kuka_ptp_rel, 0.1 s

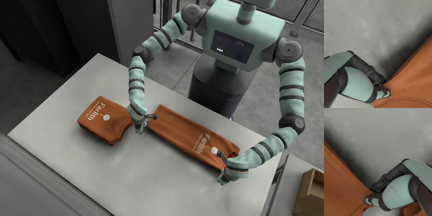R joints 68 39 -58 64 106 -105 69, 543 -196 37, -63 0 -78, 78 0 -63, 0, tips 14 30 105, 18 42 105, 4 40 104. L joints 66 41 -56 61 106 -105 63, 550 234 36, -63 -1 -77, -77 0 63, 0, tips 13 -30 105, 18 -41 105, 3 -41 105. Torso joints 257. Base. Camera 947 128 1028, -46 -27 -85, -52 85 2

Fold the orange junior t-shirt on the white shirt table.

R: PTP_REL {A1 0.19, A2 -0.86, A3 0.15, A4 -1.94, A5 -0.37, A6 0.41, A7 -1.28}
L: PTP_REL {A1 0.38, A2 -1.07, A3 0.11, A4 -2.37, A5 -0.36, A6 0.34, A7 -1.39}
